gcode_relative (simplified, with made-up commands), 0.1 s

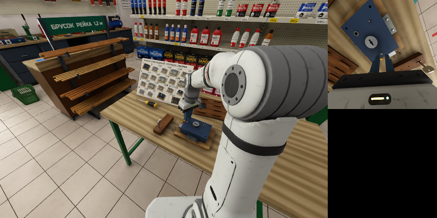R 494 2 97, 1 0 -100, -47 88 -1, 15. Base. Camera 8 148 563, 77 -2 -64, -3 -100 0

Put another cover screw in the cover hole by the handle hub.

G91 G1 X0.5 Y3.0 Z-0.3 A0.0 B0.2 C11.1 S15.3
